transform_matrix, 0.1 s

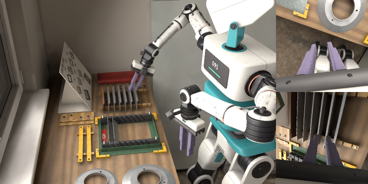R 360 -505 113, 41 -7 -91, -89 16 -42, 20. L 341 180 218, -1 0 -100, 30 -95 0, 31. Base. Camera 837 1142 1135, -25 -82 -52, -95 30 -1
right matrix: -0.179 -0.893 0.413 0.360 -0.984 0.164 -0.074 -0.505 -0.002 -0.420 -0.908 0.113; gripper: 0.020
left matrix: 0.955 0.297 -0.007 0.341 0.297 -0.955 -0.005 0.180 -0.008 0.002 -1.000 0.218; gripper: 0.031
base: 0.000 0.000 0.000

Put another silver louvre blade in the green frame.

right matrix: -0.179 -0.852 0.491 0.325 -0.984 0.153 -0.092 -0.552 0.003 -0.500 -0.866 0.116
left matrix: 0.955 0.297 -0.005 0.341 0.297 -0.955 -0.004 0.180 -0.006 0.002 -1.000 0.218
